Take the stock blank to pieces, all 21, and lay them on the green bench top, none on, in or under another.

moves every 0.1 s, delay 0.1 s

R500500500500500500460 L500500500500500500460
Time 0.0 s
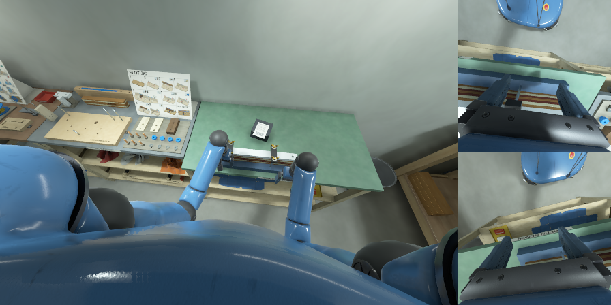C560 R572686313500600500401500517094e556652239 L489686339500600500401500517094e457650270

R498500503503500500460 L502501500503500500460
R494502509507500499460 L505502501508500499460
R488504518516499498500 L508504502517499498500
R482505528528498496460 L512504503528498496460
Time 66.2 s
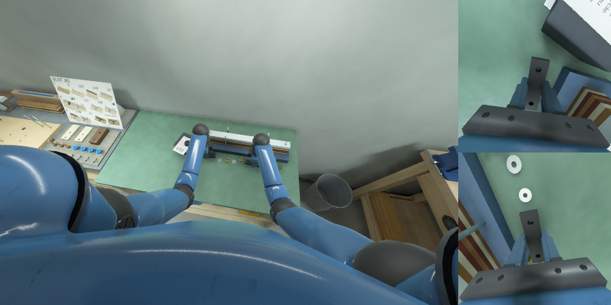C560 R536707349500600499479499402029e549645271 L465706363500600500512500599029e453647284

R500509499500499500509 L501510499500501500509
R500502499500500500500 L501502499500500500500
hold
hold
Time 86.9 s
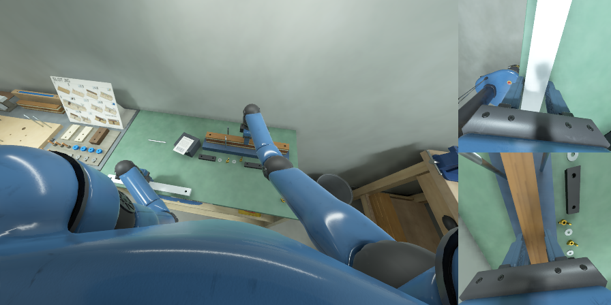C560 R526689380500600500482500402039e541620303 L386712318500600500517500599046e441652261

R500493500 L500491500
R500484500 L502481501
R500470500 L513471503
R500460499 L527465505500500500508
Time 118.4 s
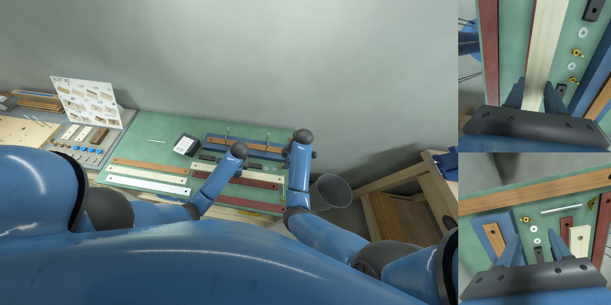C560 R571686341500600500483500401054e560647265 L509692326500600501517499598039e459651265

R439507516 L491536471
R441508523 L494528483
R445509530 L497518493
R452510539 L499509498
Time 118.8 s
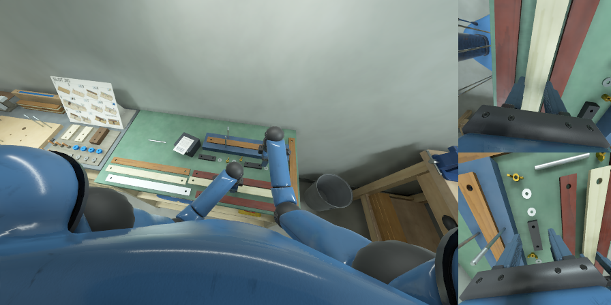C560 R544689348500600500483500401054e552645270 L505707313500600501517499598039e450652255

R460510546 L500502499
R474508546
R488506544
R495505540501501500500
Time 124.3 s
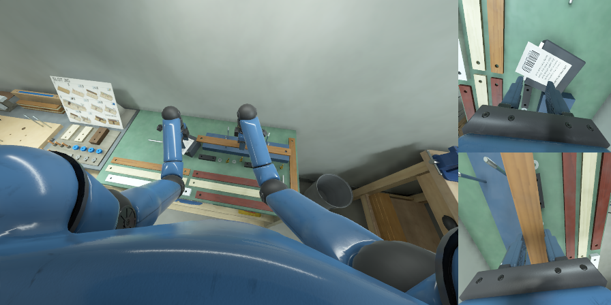C560 R517672357500600500482500402039e540636284 L435683370500600500517500598046e444643293

R489546471500499501500
R491550477
R493551482
R495546488
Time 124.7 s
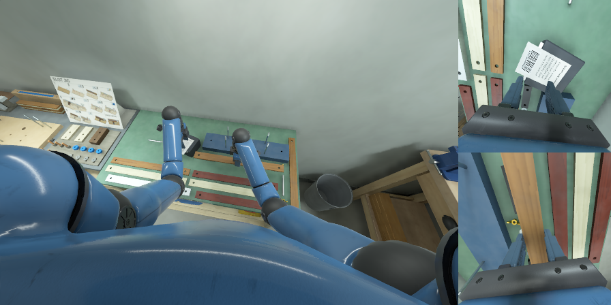C560 R511693344500600500483500401039e541644271 L435683371500600500517500598046e444643293

R497539494 L500500500
R499528498
R500516500500500500514
R500507500500500500507
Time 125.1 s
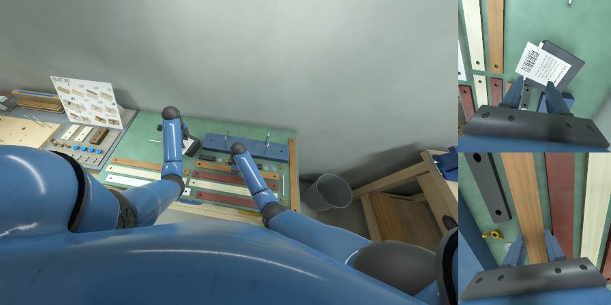C560 R510711341500600500483500401039e541645268 L435683371500600500517500598046e444643293

hold
hold
hold
hold
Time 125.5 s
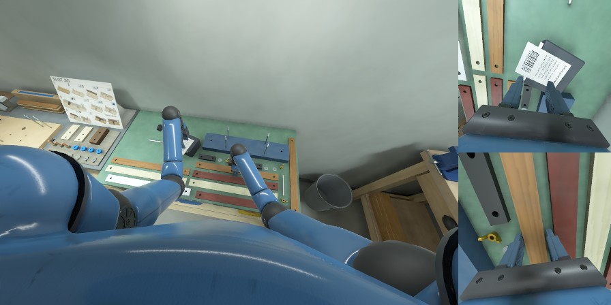C560 R510713341500600500483500401046e541645268 L435683371500600500517500599046e444643293

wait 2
R502491499 L499500496500500500534
R506481496500500500534 L498500491
R519475487 L497499484
R535473476 L496499476501500500500
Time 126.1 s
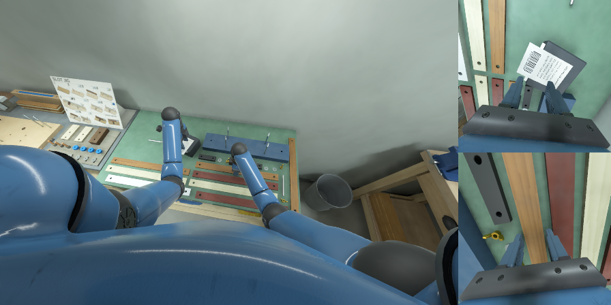C560 R511708340500600500483500401046e542645266 L435683369500600500517500599047e444643291

R546475469501500499500 L495499468
R551478466 L495499462501500500500
R553480464 L494500460502500499500
R553482464500500500500 L493501460502500499500
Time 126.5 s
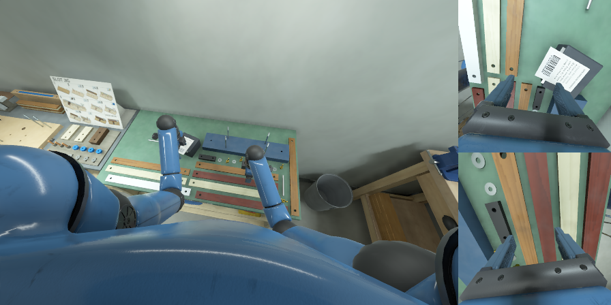C560 R529697328500600501483501401080e550651251 L433683356500600502517498599080e444648279

R553485465501500499500 L492501460
R553486465501500499500 L492500461501500500500
R554486464 L493500461
R554486464500500499500 L494500462501500500500
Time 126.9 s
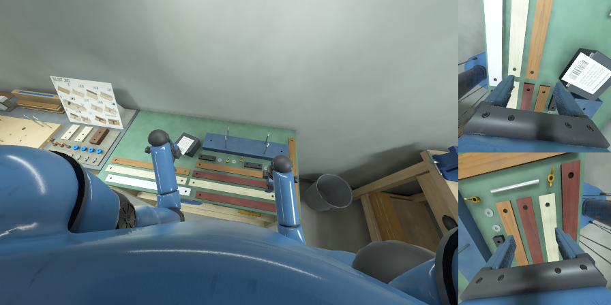C560 R553690313500600503483503401080e555652234 L429683338501600505517495598080e447652262

R552488465 L495500467
R548489468500500499500 L495500473
R536492476 L496501482
R523495485 L498501490
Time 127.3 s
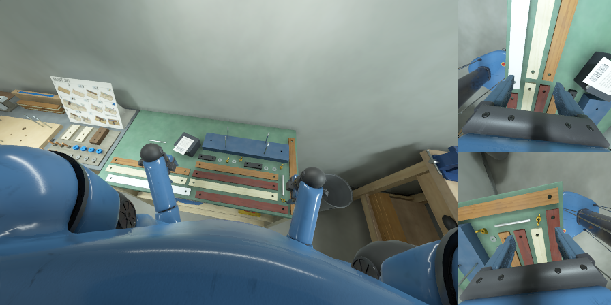C560 R575684298499600504484504401080e551652225 L427683324501600506517494598080e450652249

R512498494 L499500497499500500500
L500500500
R501500500500500499500 L500500500
hold
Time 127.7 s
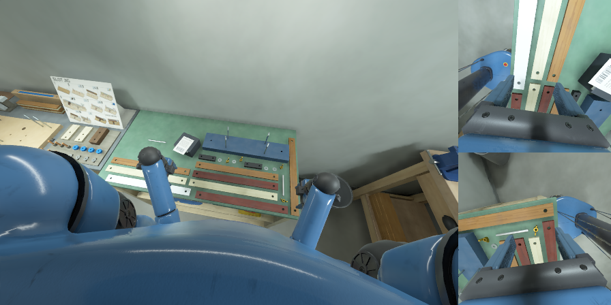C560 R582683294500600504484504401080e550651224 L426683321501600506517494598080e451652247

R500500499
hold
hold
hold
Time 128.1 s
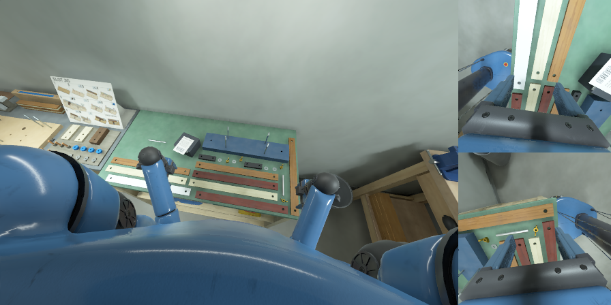C560 R582683294501600504484504401080e550651223 L426683321501600505517494598080e451652247

hold
L500500500
hold
hold
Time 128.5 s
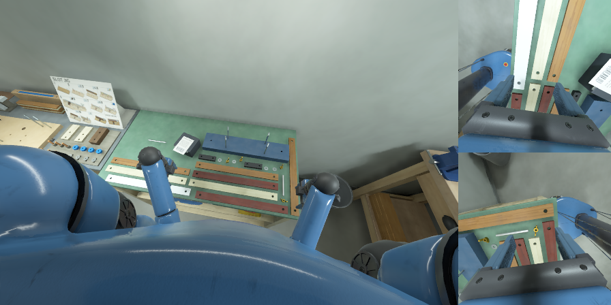C560 R582683294501600504484504401080e550651223 L426683321501600505517494598080e451652247

hold
hold
hold
hold
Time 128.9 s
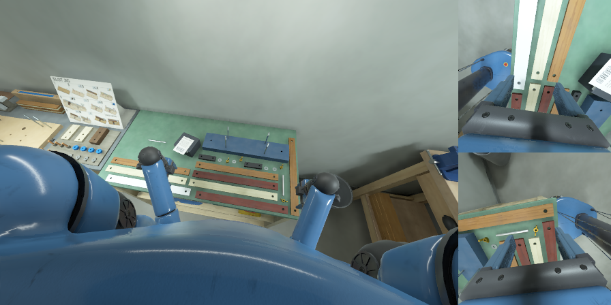C560 R582683294501600504484504401080e550651223 L426683321501600505517494598080e451652247

done
